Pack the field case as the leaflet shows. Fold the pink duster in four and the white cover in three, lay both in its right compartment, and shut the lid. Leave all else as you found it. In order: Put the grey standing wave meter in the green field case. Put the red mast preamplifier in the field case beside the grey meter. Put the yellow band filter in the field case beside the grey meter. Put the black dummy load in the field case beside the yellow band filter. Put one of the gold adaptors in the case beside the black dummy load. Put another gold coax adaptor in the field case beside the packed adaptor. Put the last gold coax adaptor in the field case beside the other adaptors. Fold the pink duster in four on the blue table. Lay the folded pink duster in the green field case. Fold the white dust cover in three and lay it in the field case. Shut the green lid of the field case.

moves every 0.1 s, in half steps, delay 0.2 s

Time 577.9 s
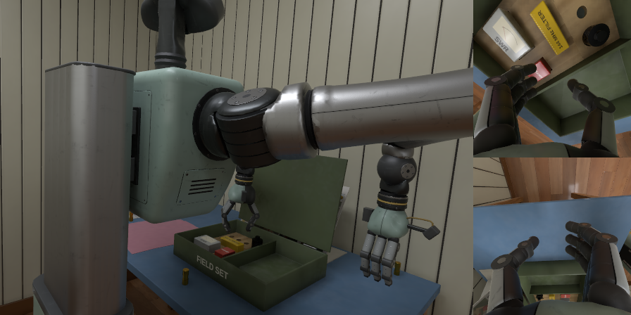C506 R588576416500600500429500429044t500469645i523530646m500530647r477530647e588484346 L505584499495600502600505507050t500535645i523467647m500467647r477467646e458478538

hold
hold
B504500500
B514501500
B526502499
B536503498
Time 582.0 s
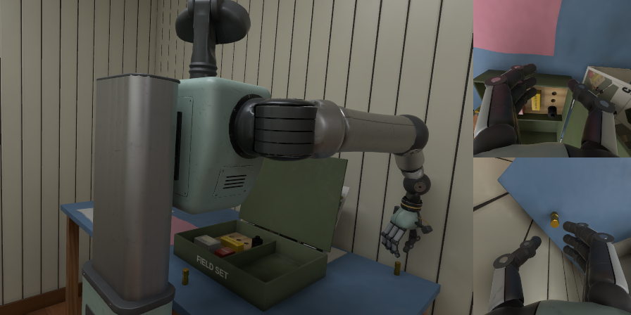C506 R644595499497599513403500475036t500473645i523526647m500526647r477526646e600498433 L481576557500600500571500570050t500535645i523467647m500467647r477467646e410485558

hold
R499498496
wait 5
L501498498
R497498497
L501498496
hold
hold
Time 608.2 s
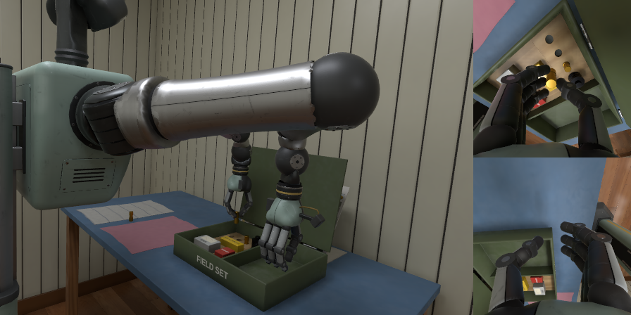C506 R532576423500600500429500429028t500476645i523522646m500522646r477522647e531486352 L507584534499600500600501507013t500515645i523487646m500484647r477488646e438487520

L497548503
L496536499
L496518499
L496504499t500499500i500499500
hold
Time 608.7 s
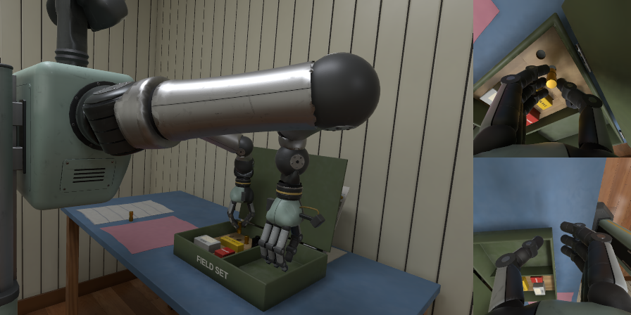C506 R532576423500600500429500429028t500476645i523522646m500522646r477522647e531486352 L509595537499600500600501507013t500515645i523487647m500484647r477488647e440495518

hold
hold
hold
Lm500502500
hold
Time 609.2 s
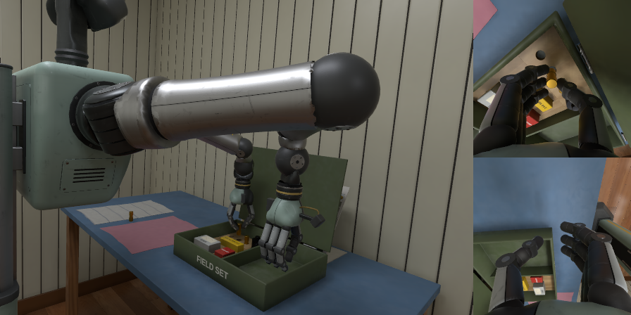C506 R532576423500600500429500429028t500476645i523522646m500522646r477522647e531486352 L509596537500600501600500507013t500516645i523486647m500484647r477488647e440495518

hold
hold
hold
L495498497
hold
Lr500499500
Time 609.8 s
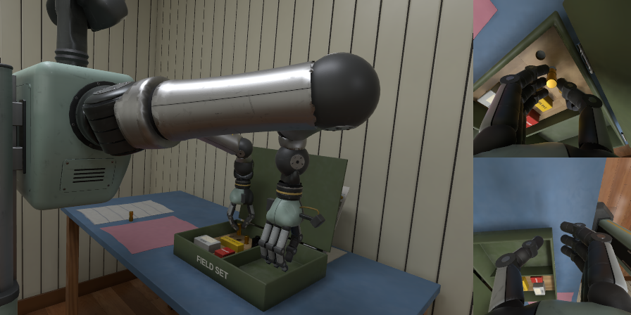C506 R532576423500600500429500429028t500476645i523522646m500522646r477522647e531486352 L509596537500600501600500507013t500516645i523486647m500484647r477488647e440495518

hold
hold
L497504497498500499500
L496510495496500499500
L497514497496500501500
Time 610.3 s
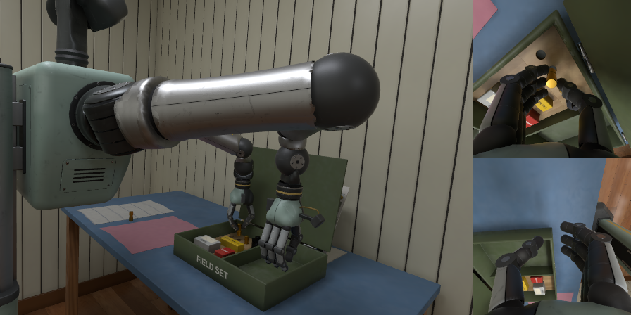C506 R532576423500600500429500429028t500476645i523522646m500522646r477522647e531486352 L509596537500600500600500507013t500516645i523486647m500484647r477487647e440495518

L496512499
hold
hold
L496498499
hold
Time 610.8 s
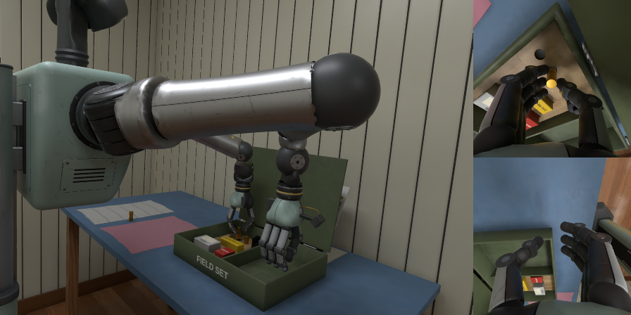C506 R533576423500600500429500429028t500476645i523522646m500522646r477522647e531486352 L509599536499600498600501507013t500516645i523486647m500484647r477487647e441498517

hold
hold
hold
L496500499
L498504499502500499500
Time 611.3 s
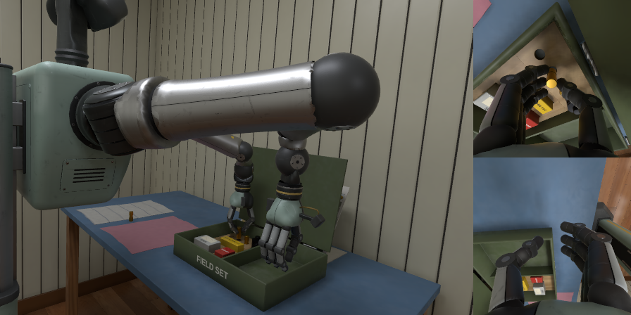C506 R532576423500600500429500429028t500476645i523522646m500522646r477522647e531486352 L509599536499600498600501507013t500516645i523486647m500484647r477487647e441498517

L498506499
L496506499
L494508500
L494508500
L496504499
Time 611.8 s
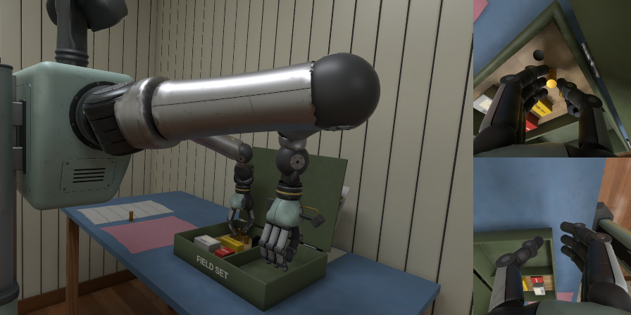C506 R532576423500600500429500429028t500476645i523522646m500522646r477522647e531486352 L509601536499600499600501507013t500516645i523486647m500484647r477487647e441499517

hold
hold
hold
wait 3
L496502499
L496506499
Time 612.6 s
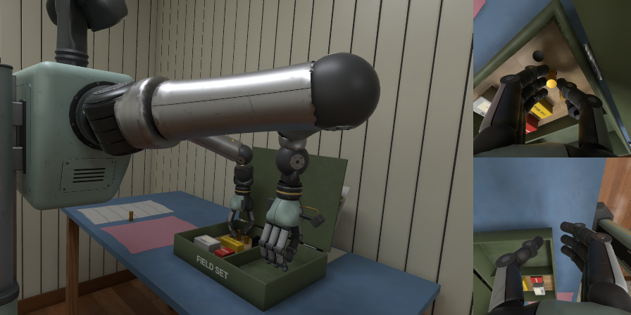C506 R532576423500600500429500429028t500476645i523522646m500522646r477522647e531486352 L509602536499600499600501507013t500516645i523486647m500484647r477487647e441500517

L496508499
L496508499
hold
hold
hold
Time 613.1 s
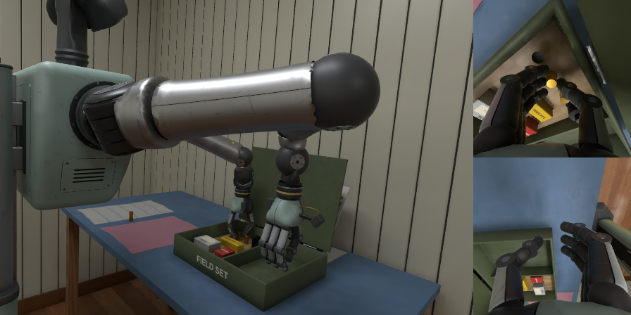C506 R532576423500600500429500429028t500476645i523522646m500522646r477522647e531486352 L509604536499600499600501507013t500516645i523486647m500484647r477487647e442502516

Lt500499500m500501500
Lt500499500m500501500
Lt500501500i500499500m500499500r500499500
hold
Lt500502500i500498500m500498500r500498500
Lt500502500i500498500r500498500
Lt500506500i500495500m500495500r500494500
Lt500507499i500493500m500494499r500493500
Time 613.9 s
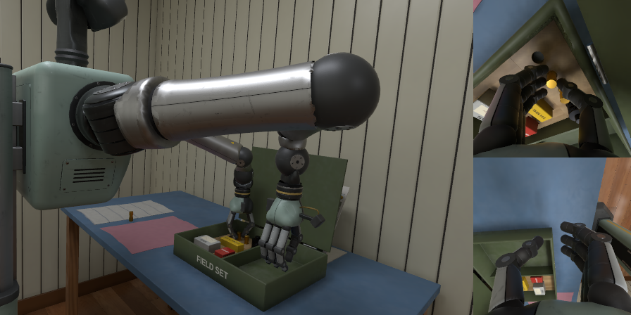C506 R532576423500600500429500429028t500476645i523522646m500522646r477522647e531486352 L509604536499600499600501507017t500517645i523485647m500482648r477485647e442501516

Lm500496499
hold
hold
hold
L496488499m500501500
L496472499
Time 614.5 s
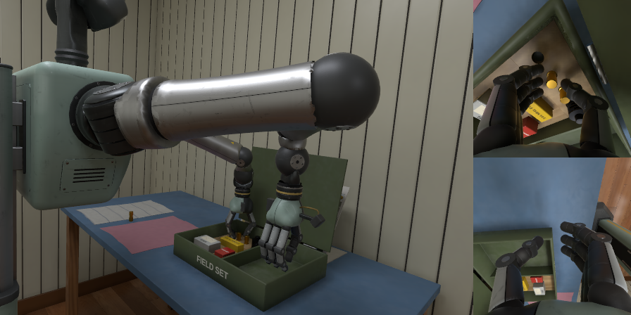C506 R532576423500600500429500429028t500476645i523522646m500522646r477522647e531486352 L509604536499600499600501507028t500524645i523478647m500477647r477478647e442501516

L496458499
L496450499
L490442501e493470512
L484430503e485462519
L460438514500494500500
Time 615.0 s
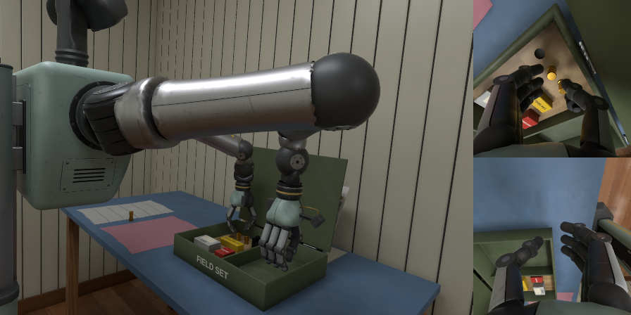C506 R532576423500600500429500429028t500476645i523522646m500522646r477522647e531486352 L509595536500600499600500507028t500524645i523478647m500478647r477478647e439494519

L429460529500484500500
L405486538500478500500
L398494542500476500500
L394498543498476501500
L395500541498476501500
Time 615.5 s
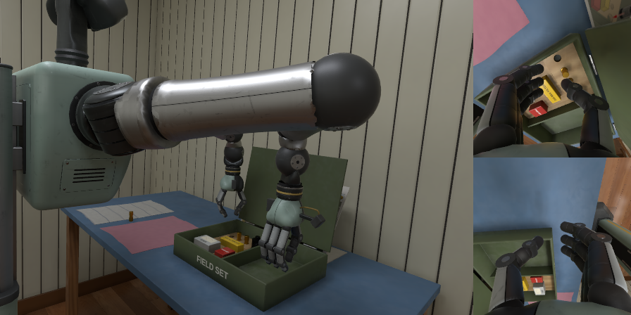C506 R532576423500600500429500429028t500476645i523522646m500522646r477522647e531486352 L493584543500600500598500520028t500524645i523478647m500478647r477478647e420485537

L395500541500476500500
L395500541500476500500e409490539
L394500543500478500500e409494533
L394500543500478500500e408500527
L396500543498476501500
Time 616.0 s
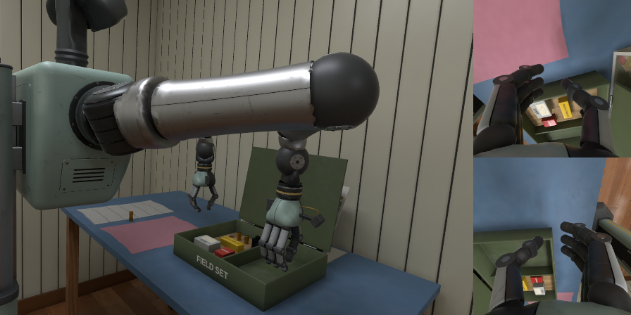C506 R532576423500600500429500429028t500476645i523522646m500522646r477522647e531486352 L465584554501600500591499541028t500524645i523478647m500478647r477478647e393483550

L396500543499476502500
L394500543501476502500
L397500540500476500500
L395500541500476500500
L395500541501478502500
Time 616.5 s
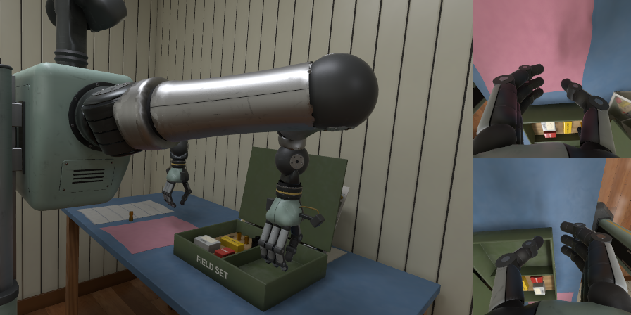C506 R532575423500600500429500429028t500476645i523522646m500522646r477522647e531487352 L437585566500600500580500561028t500524645i523478647m500478647r477478647e366485554

L395500541501478502500e420508490
L396500543500476500500e421508485
L396500543500476500500
L397502540501476502500
L406512536501478502500
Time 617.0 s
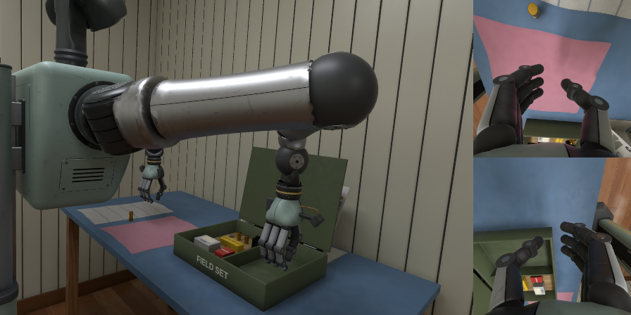C506 R532575423500600500429500429028t500476645i523522646m500522646r477522647e531486352 L409585577501600500564500577028t500524645i523478647m500478647r477478647e342488550

L427530527500482500500
L449542519500488500500
L474542510
R499500498 L492530502502500501500
L500512500
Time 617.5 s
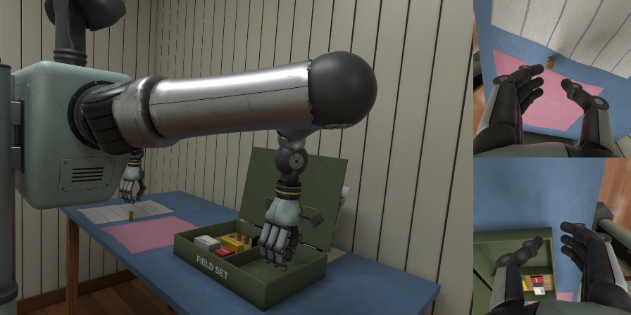C506 R532575423500600500429500429028t500476645i523522646m500522646r477522647e531486352 L389592585501600499551500586028t500524645i523478647m500478647r477478647e332494547

hold
hold
hold
hold
hold
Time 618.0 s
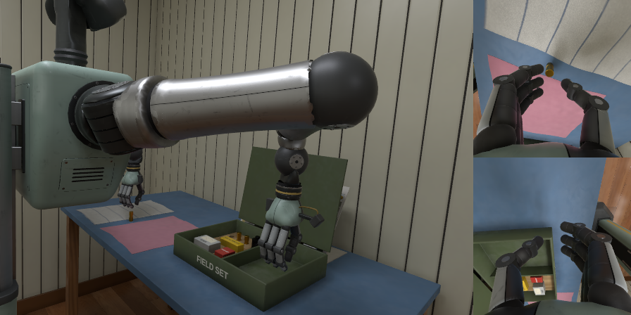C506 R532576423500600500429500429028t500476645i523522646m500522646r477522647e531486352 L388595585500600500551500586028t500524645i523478647m500478647r477478647e332494547

hold
hold
hold
L501498498
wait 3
L497512490t500504500i500496500m500496500r500496500
L496526487
L495532491e505518503
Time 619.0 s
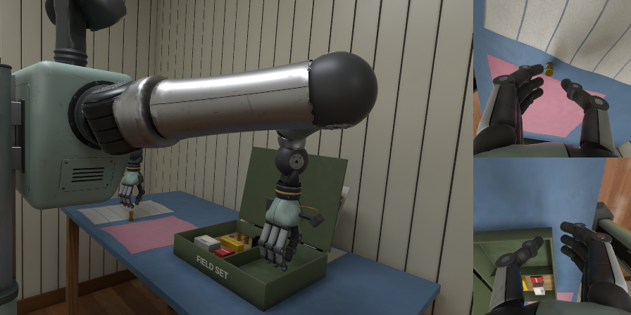C506 R532576423500600500429500429028t500476645i523522646m500522646r477522647e531486352 L389595585500600500551500586028t500524645i523478647m500478647r477478647e332494547

L496532495m500498500e503518503
L498530499
L499524498
L499516498
hold
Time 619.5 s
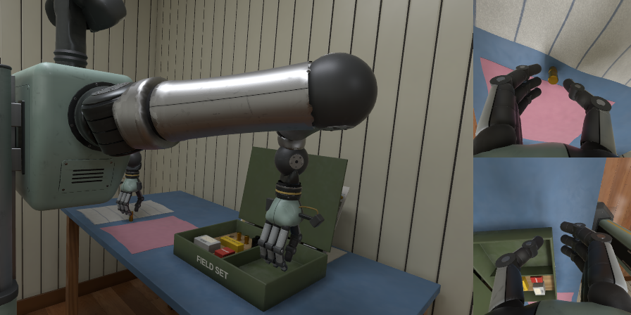C506 R532575423500600500429500429028t500476645i523522646m500522646r477522647e531487352 L388604584500600500551500586036t500528645i523474647m500474647r477474647e333498548

L499498498
hold
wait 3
Lt500497500i500504500m500504500r500504500
Lt500494500i500507500m500507500r500507500
Lt500491500i500510500m500510500r500510500
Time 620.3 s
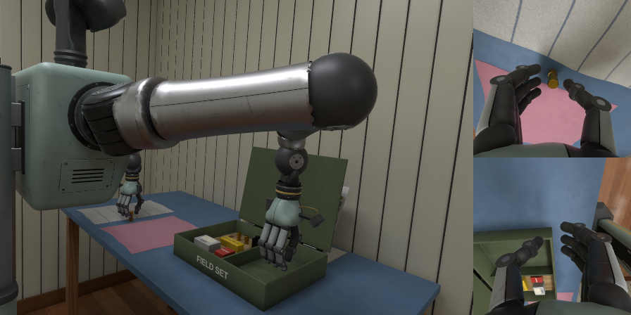C506 R532576423500600500429500429028t500476645i523522646m500522646r477522647e531487352 L388606584500600500551500586035t500528645i523475647m500475647r477475647e334498548

Lt500489500i500505500m500505500r500506500
Lt500496500i500505500m500505500r500506500
Lt500496500i500504500m500504500
Lt500497499i500503499m500503499r500503499
Lt500487495i500507497m500507497r500507497
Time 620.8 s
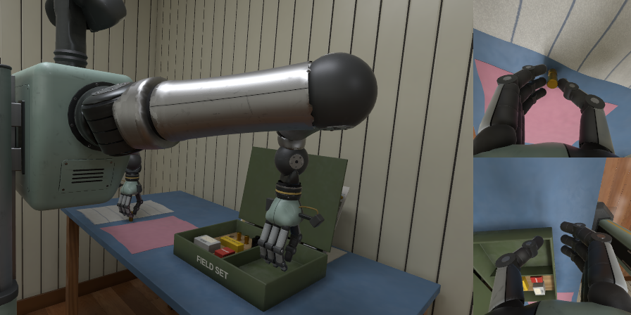C506 R532576423500600500429500429028t500476645i523522646m500522646r477522647e531487352 L388606584500600500551500586016t500518645i523484647m500484647r477485647e334498548

Lt500479491i500511496m500511496r500511496
Lt500482492i500509497r500509497
L499486498t500487494m500514495
L499462498t500492497i500502500m500515495
L499438498t500496499i500499501m500514496r500499501
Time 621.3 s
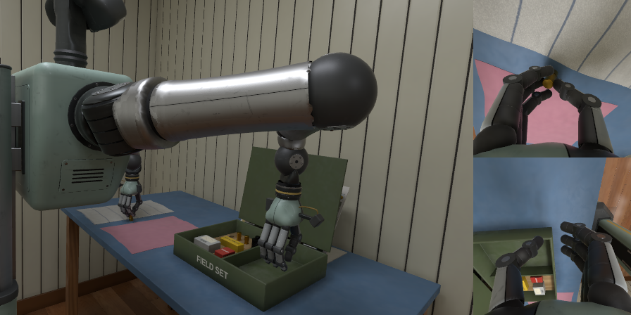C506 R532576423500600500429500429028t500476645i523522646m500522646r477522647e531487352 L388605584500600500551500586010t500509642i523495643m500481648r477495643e333498548

L499422496t500499500i500497501m500512496r500497501
L510418491t500500501i500496502m500511497r500496502
L533424484t500501501i500496502m500509497r500496502
L562438478500498500500t500501501i500496502m500508498r500497502
L589460468m500506498r500497501e565468525
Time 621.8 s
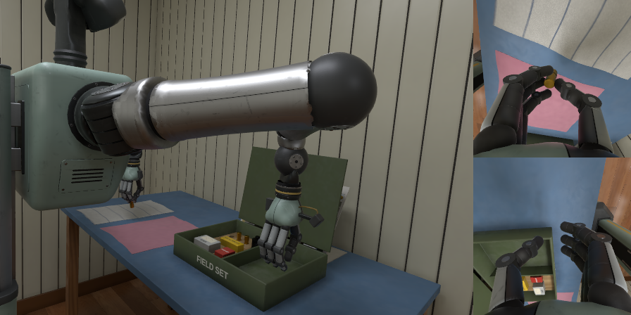C506 R532575423500600500429500429028t500476645i523522646m500522646r477522647e531487352 L391586582500600501551499586012t500513644i523492645m500483647r477492645e331494546

L603474460498498501500t500500499i500497501
L609478458498498501500t500500499r500498500e595462525
L607480459m500504499e595462518
L603478462500498500500t500499500m500503499e593468513
L605480459500496500500t500496499m500504499e596472508
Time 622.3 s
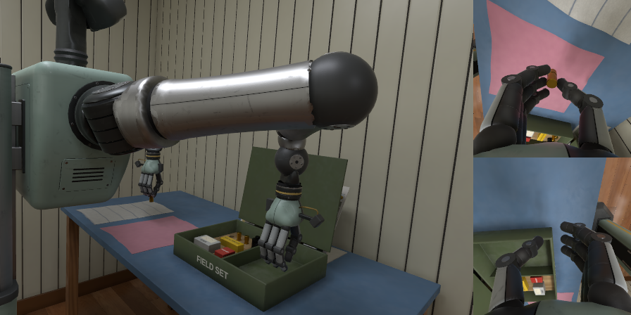C506 R532576423500600500429500429028t500476645i523522646m500522646r477522647e531487352 L419578573500600500550500587013t500516645i523488646m500485647r477489646e351485552

L607480459t500494498i500502499m500505498r500501500e604470501
L607486459499498498500e605476495
L607490461499498498500t500496499i500501500e605486490
L605494461500498500500t500497499
L609494460500498500500t500498499i500499500m500505498
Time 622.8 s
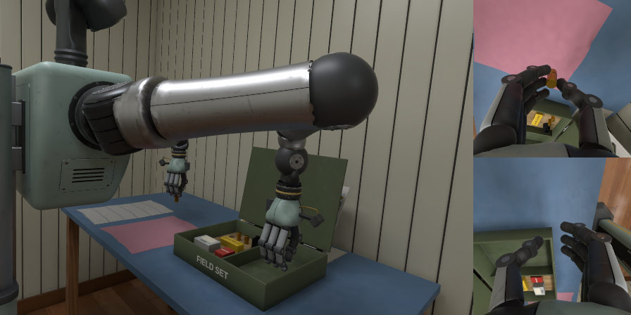C506 R532576423500600500429500429028t500476645i523522646m500522646r477522647e531486352 L448574563500600500547500588012t500515645i523489646m500485647r477490646e378478552

L607496459499498498500t500499500m500504499r500499500
L607496459499498498500i500499500
L603498460
L605498461501498498500
L603506462501496498500
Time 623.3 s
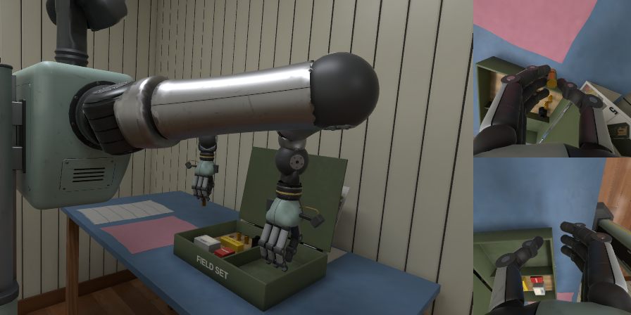C506 R532576423500600500429500429028t500476645i523522646m500522646r477522647e531486352 L478574552499600500546501589013t500516645i523488646m500485647r477489646e407480544

L596520464
L577540471500498500500m500503499
L549556482
L522564491
L504562499
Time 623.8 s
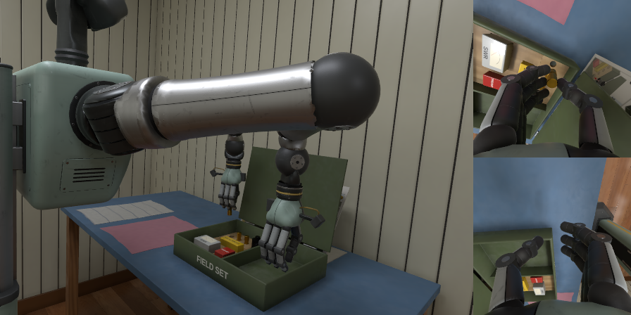C506 R533576423500600500429500429028t500476645i523522646m500522646r477522647e531486352 L501582544499600500544501590013t500516645i523488646m500485647r477489646e431489528

L496554501
L496542501
L498528499t500499499
hold
hold
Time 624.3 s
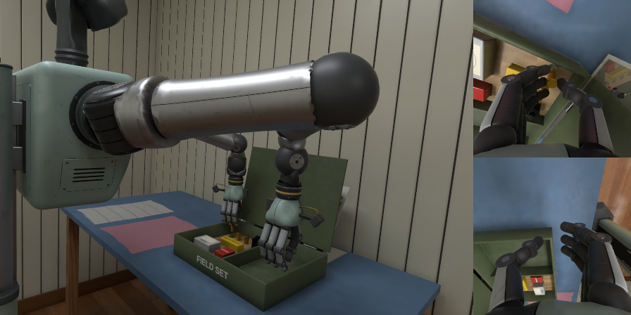C506 R532576423500600500429500429028t500476645i523522646m500522646r477522647e531486352 L502595544500600500544500590013t500516645i523488646m500485647r477489646e434498526

Lt500496499m500504499
Lt500493498i500502500m500505498r500502500
Lt500492497i500502499m500506498
Lt500494498
Lt500497499m500505498
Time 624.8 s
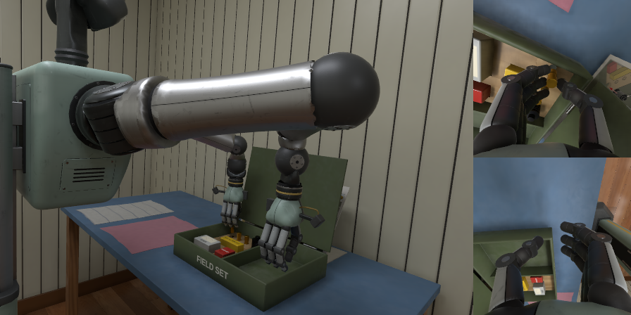C506 R532576423500600500429500429028t500476645i523522646m500522646r477522647e531486352 L502596544500600500544500590012t500515644i523489646m500485647r477490646e434498526

L496498499t500498500i500499501r500499500
Lt500499500i500498501m500505499
Lt500499500m500504499
Lt500499500
Lr500499501
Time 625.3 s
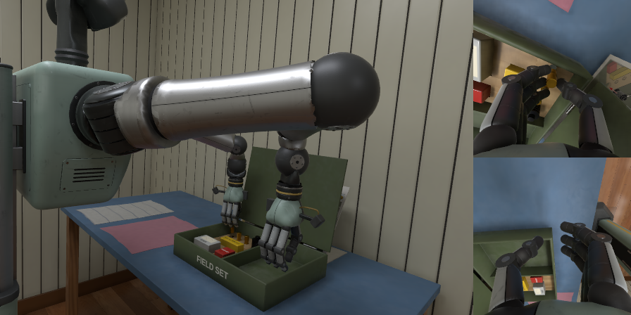C506 R532576423500600500429500429028t500476645i523522646m500522646r477522647e531486352 L502596544500600500544500590013t500515645i523489646m500484647r477490646e434498526

L494498500i500499501
L492498500t500499499m500503499
Li500499500
hold
hold
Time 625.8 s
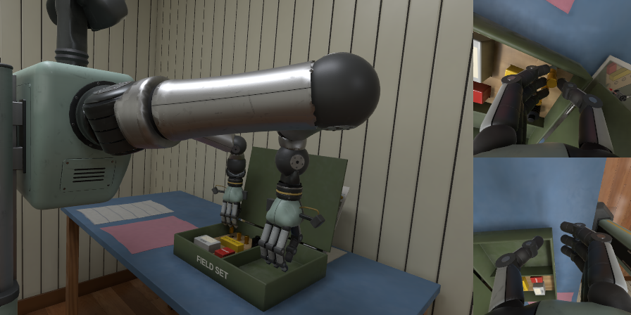C506 R532576423500600500429500429028t500476645i523522646m500522646r477522647e531486352 L502596544500600500544500590013t500516645i523488647m500485647r477489647e433498527

L498506499501498504500t500499500
L499512498504498507500
L499512496504500505500t500498500m500504499
L498508499m500503499
hold
